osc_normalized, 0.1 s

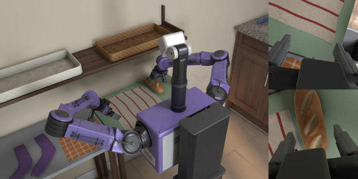R 612 -284 65, 44 -4 -90, -10 -100 0, 84. L 441 140 113, 10 -58 -81, -99 -17 0, 94. Base. Camera -652 604 1135, 70 -40 -59, -53 -85 -6

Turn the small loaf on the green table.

[0.020, -0.001, -0.071, 0.000, 0.000, 0.000, -0.79, 0.000, 0.000, 0.000, 0.000, 0.000, 0.000, -1.00, 0.000, 0.000, 0.000]
